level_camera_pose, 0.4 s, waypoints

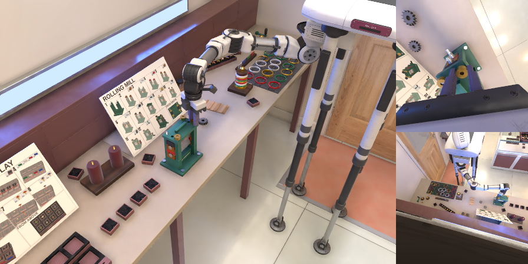R -17 908 1102, 0 100 0, 57 -1 -82, 24. Base. Camera 1110, 0 66 75, 100 0 0
R496727525500600500557499418024 B500500500

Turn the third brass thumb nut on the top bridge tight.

R495727525500600499497500400020
